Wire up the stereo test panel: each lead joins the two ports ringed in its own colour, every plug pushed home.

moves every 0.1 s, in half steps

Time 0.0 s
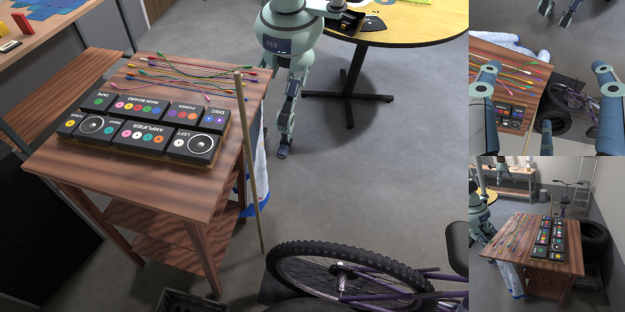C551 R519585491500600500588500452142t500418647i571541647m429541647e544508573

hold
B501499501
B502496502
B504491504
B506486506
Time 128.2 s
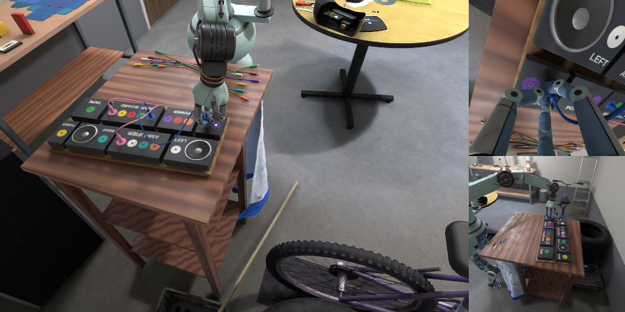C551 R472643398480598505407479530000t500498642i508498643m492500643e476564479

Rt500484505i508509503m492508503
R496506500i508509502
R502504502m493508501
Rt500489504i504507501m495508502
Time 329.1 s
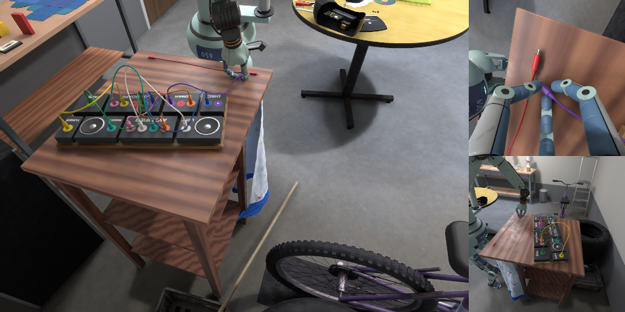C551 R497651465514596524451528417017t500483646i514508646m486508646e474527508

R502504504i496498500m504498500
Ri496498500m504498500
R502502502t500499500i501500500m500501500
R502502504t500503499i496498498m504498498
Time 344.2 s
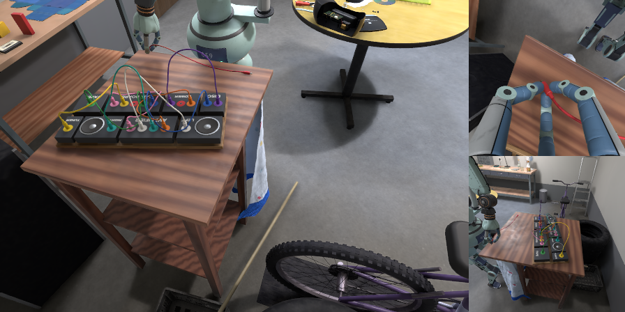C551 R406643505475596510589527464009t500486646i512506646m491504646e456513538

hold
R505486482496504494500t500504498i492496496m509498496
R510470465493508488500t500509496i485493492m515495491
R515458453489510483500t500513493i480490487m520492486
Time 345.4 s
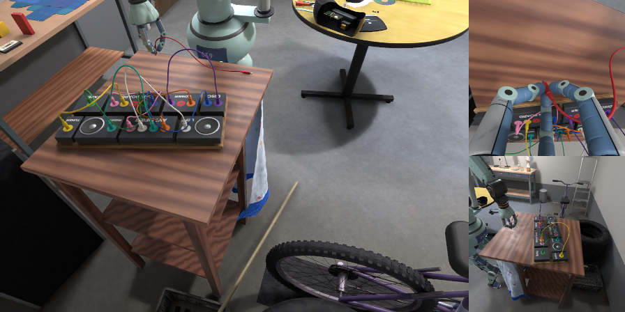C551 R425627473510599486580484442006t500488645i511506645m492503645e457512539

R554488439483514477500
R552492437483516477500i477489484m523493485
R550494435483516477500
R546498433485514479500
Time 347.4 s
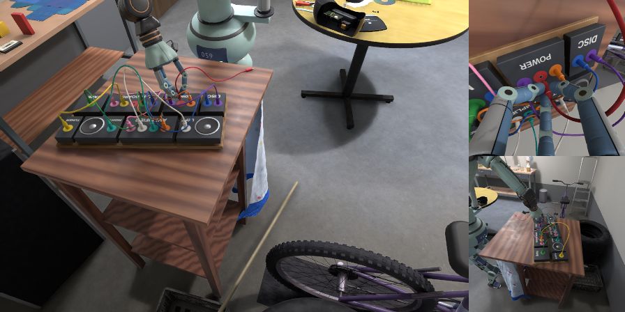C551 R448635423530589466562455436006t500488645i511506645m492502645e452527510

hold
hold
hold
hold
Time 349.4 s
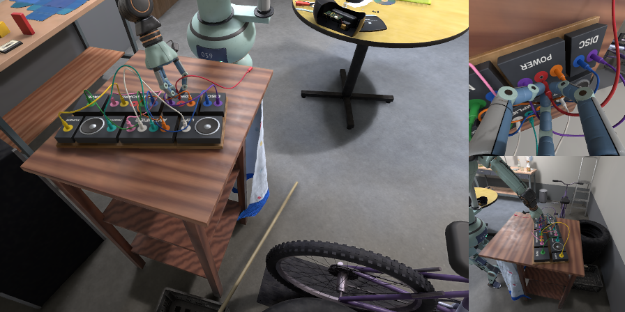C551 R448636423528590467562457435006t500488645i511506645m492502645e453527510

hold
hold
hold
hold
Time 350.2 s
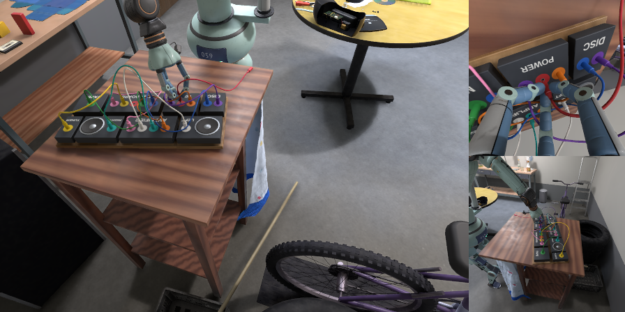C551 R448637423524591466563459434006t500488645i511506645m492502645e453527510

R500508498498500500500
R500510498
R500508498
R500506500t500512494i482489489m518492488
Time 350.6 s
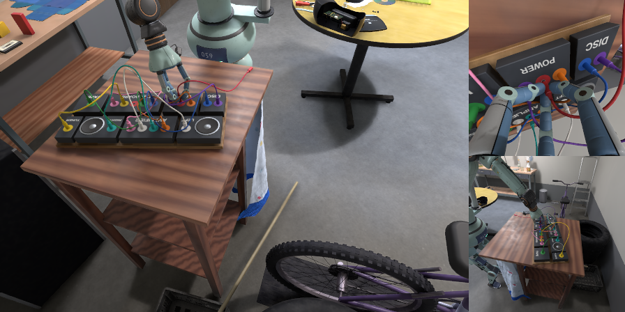C551 R448639422524591465563458435006t500488644i511506645m492502645e453528509

Rt500513493i480488487m521491486
Rt500515492i478487485m523490484
hold
hold
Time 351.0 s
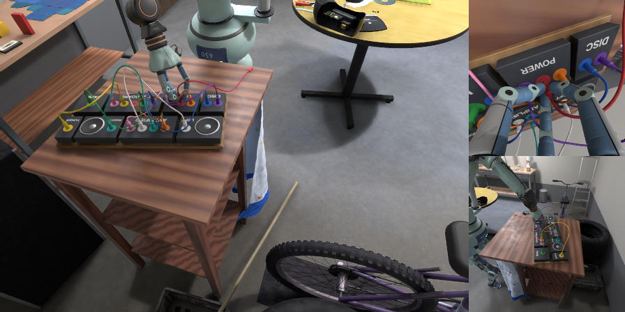C551 R448639423524591465563458435005t500489644i510507645m492502645e453528509

R502508500
R502514498500500498500
R500516498
R500518500
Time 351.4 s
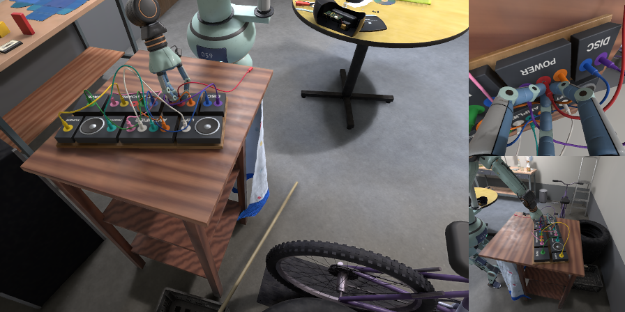C551 R448640422524590465563458435005t500490644i510508645m492503645e453528509

R502522500
R502524500
hold
hold
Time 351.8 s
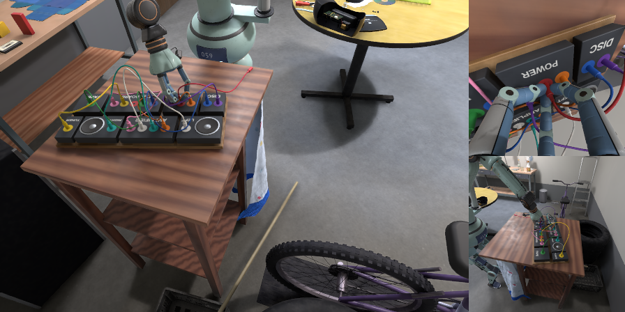C551 R448641423524590465563457435005t500491644i510508645m492503645e453529508

hold
R500508500t500511494i481486487m520491486
R500502500t500503498i490492493m510497493
R500502500t500494502i502498500m497504500
R500498500t500491503i506501501m493506501
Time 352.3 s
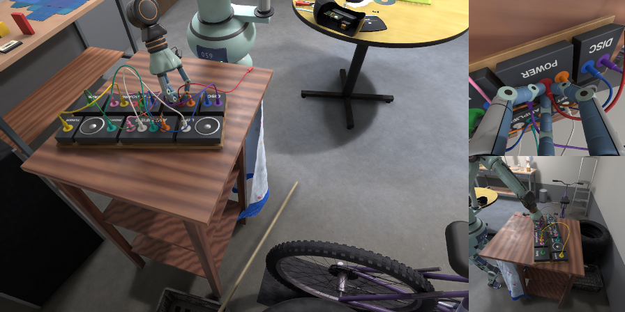C551 R448641423524590465563458435009t500487645i511509646m489504645e453528509

R498472502t500491503i507501501m492507502
R498446502t500495502i506501501m493506502
R500446502t500499500i502501500m495504501
R500462502
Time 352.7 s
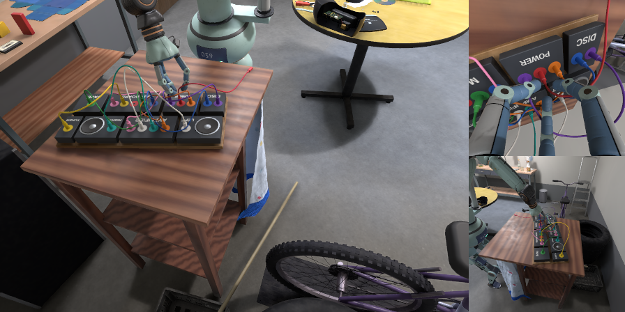C551 R448631423524590465563458435023t500481647i517509647m482511647e454525513

R500482500i499500500m501500500
Rm502499500
hold
Rm501499500
R500496500502502500500
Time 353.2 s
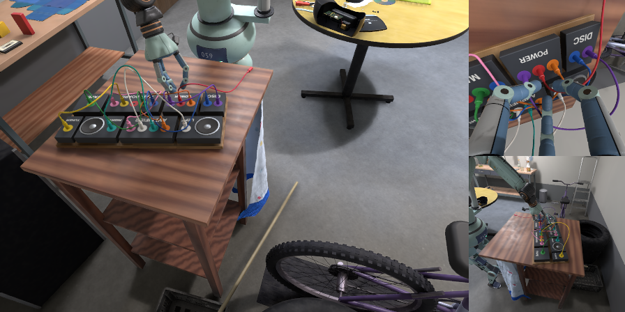C551 R448630423525590465563458435022t500481646i516509647m484510647e454524514

R502472502506510500500
R510446507512518501500
R525432522520530501500
R542428535524538501500
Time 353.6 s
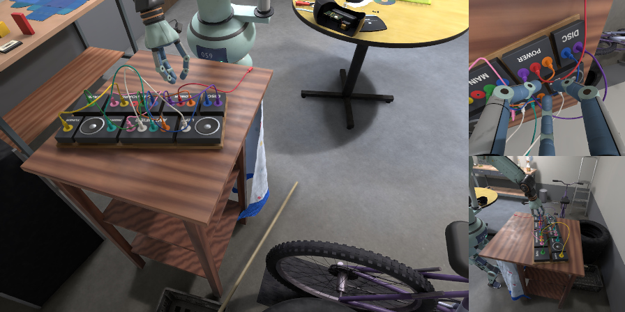C551 R450620425520594471553465423021t500481646i516509647m484509647e457521519

R557444550526540502500
R568464560526540500500
R574484565524538499500
R576500567524536501500
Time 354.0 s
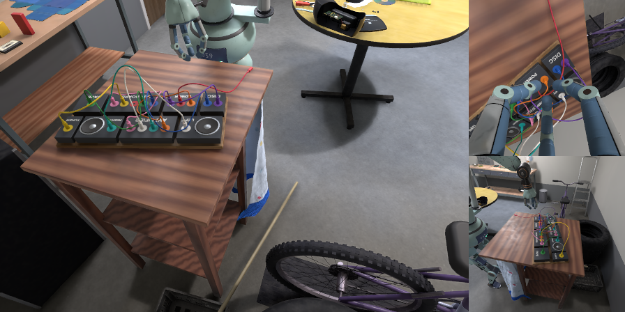C551 R464611438512598483527480406021t500481646i516509647m484509647e464515528

R576514567524534501500
R576524567522534499500
R574532565522534499500
R570538564522532499500
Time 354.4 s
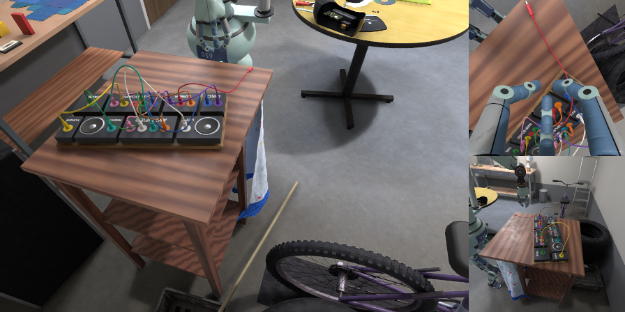C551 R481616453508600497502497400021t500481646i516509647m484509647e467514532

R567546558520532499500
R565554556520532499500
R559562552522534499500
R551566545522534499500
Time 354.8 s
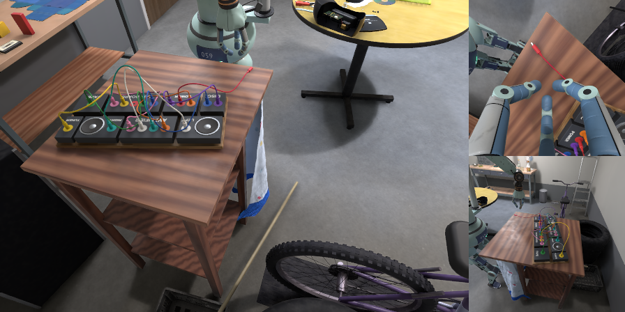C551 R495628466509599510477512403021t500481646i516509647m484509647e471515528

R540566535520532499500
R527562524518530499500
R515554515516524499500
R508540504512518501500
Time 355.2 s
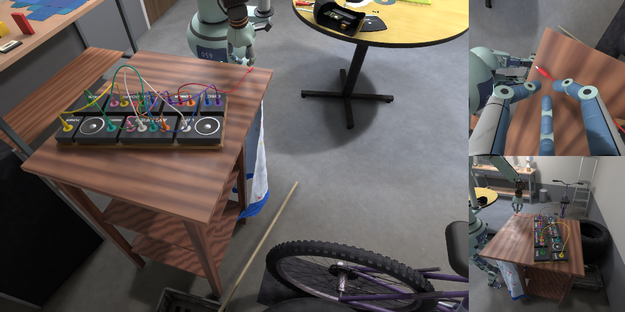C551 R502641472513597522456525414021t500481646i516509647m484509647e475520518

R502522502506510500500
R500506500
R500500500
R500500500500500500500
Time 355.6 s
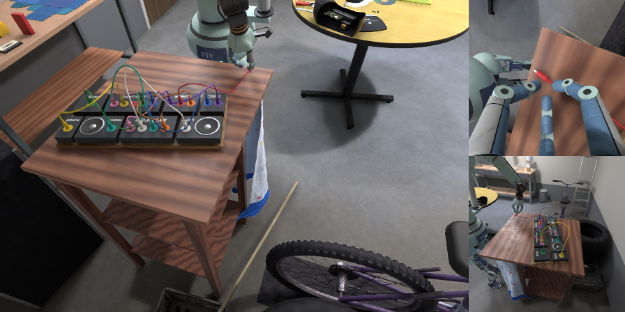C551 R502644472513596524452527416021t500481646i516509647m484509647e475522516

R500502502
R507510508500504500500
R513518515500506498500
R511520513
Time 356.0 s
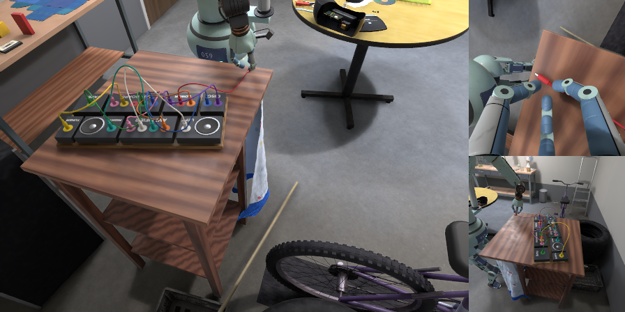C551 R503646474514596524451528417021t500481646i516509647m484509647e476522515

R504520506500502500500
R500522500
R500520500
R502512502
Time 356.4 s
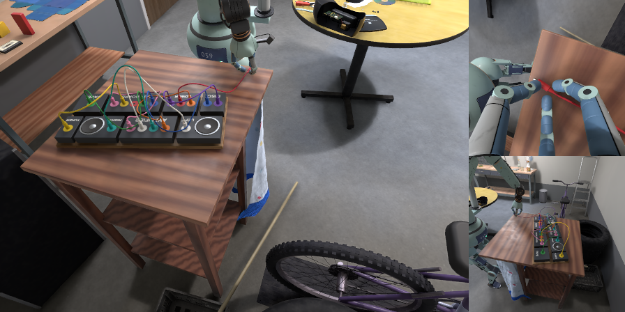C551 R505651475515596524450528418021t500481646i516509647m484509647e477524513

R504506506
R505506508
R506506506
Rt500500501
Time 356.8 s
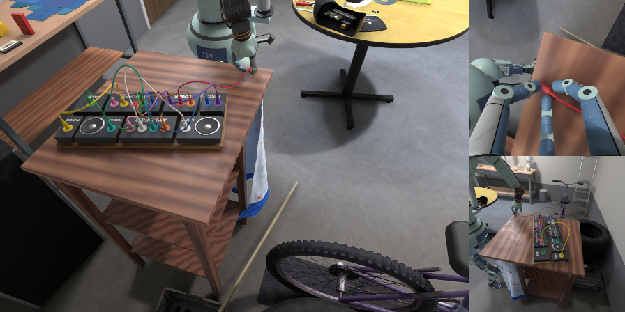C551 R505651476515596524450528418020t500482646i516509646m485509646e477524513

hold
Rm499500500
hold
hold
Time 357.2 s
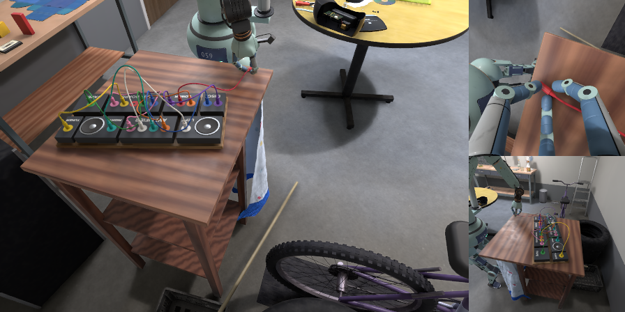C551 R505651476515596523450528418020t500483646i515509646m484509646e477524513

R500504502t500498501m499501501
Rt500504501i497498501m503498501
R502504504t500505500m504498500
R504504506t500505500i496497500m504498500
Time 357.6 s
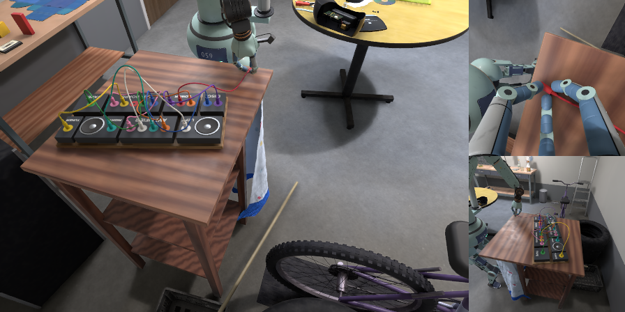C551 R506651476515596524450528418014t500486647i514508647m486508647e477523514

R504504506t500505500i495497500m505497500
R502506506i495497500m504498500
R502506504t500504501i495497500m501500500
R502504502t500504501i499500499
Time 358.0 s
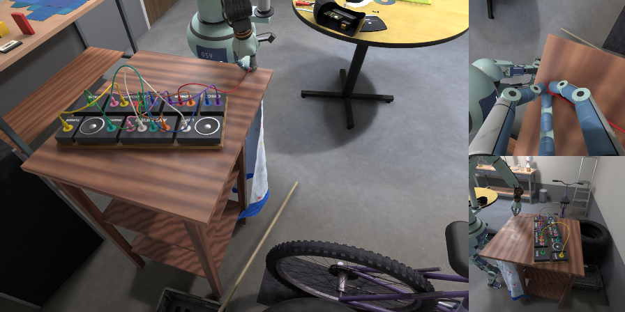C551 R506651477515596524450528418007t500491646i511506648m489506647e477523514

R502496502t500504500
R500488502t500501499i494497497m505497498
R500472500t500504497i490494496m509495496
R500460500t500504497i489494495m509494495
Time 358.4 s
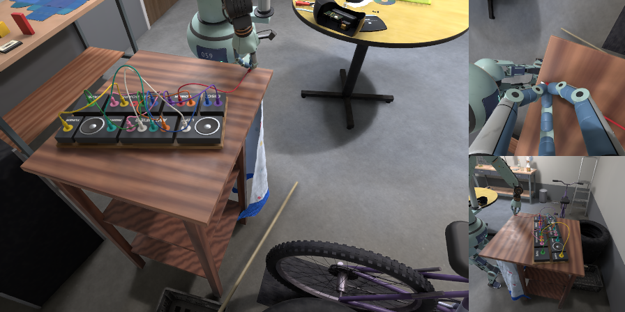C551 R506647478515596524450528418000t500493646i507504646m492505646e476522517

R500470500m507496496
hold
hold
hold
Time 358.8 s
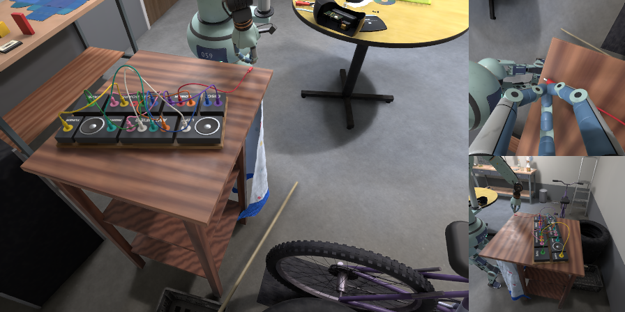C551 R506644478515596523450528418000t500493646i506504646m493504646e476520519

Rt500503498i494496496m505497497
Rt500497499i500500498m499500499
Rt500491501i507504500m493504501
Rt500489501i509506501m491505501
hold
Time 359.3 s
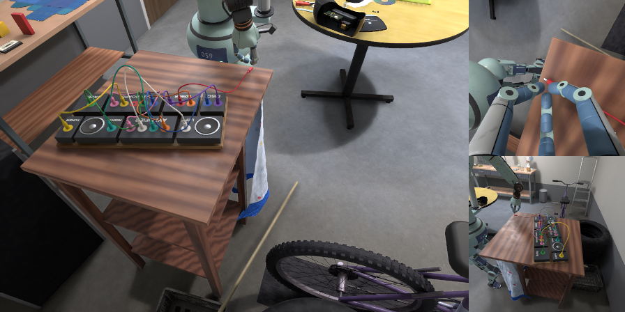C551 R506644478515596524450528418012t500485646i511507646m488507646e476520519

hold
Ri502501500
hold
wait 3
R500504498500502502500
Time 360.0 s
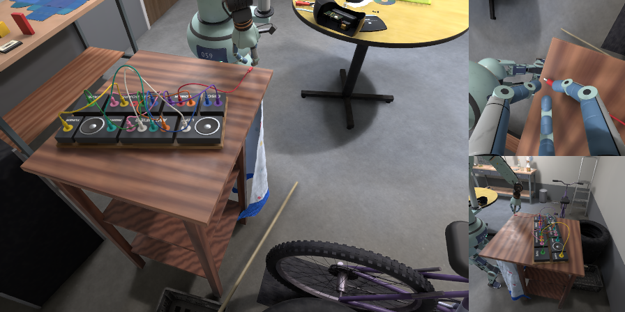C551 R506644478515596524450528418021t500481647i516509646m484509646e476520519

R500506498
hold
hold
hold
R496476496
